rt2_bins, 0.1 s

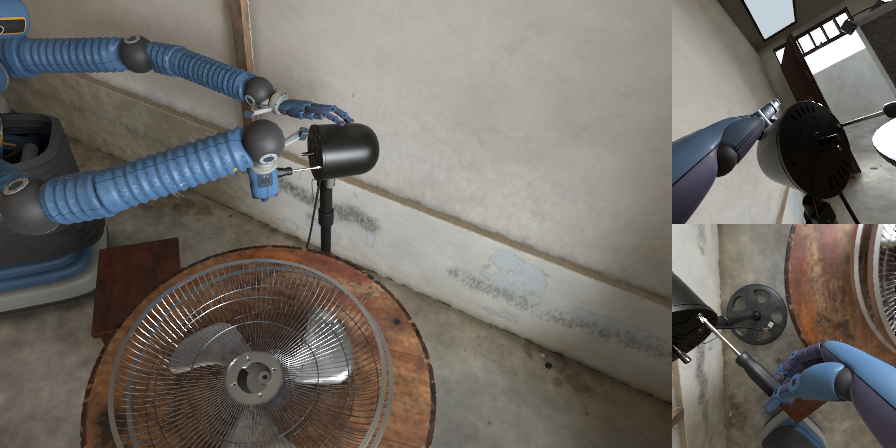R 879 -586 848, -4 86 -51, 1 -51 -86, 21, tips 13 26 144, 24 62 143, 6 62 143, -10 47 135. L 1055 -465 817, 32 -69 -65, -65 34 -68, 15, tips 62 -120 84, 29 -147 125, -12 -153 129, -19 -142 126. Camera 765 -1476 1616, 23 65 -73, 96 -29 5

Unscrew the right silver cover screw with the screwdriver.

0 128 127 130 98 129 131 242 128 128 128 128 128 128 128 128 128 128 128 127 128 127 128 128 128 128 255 128 128 128 128 128 128 128 128 128 128 128 128
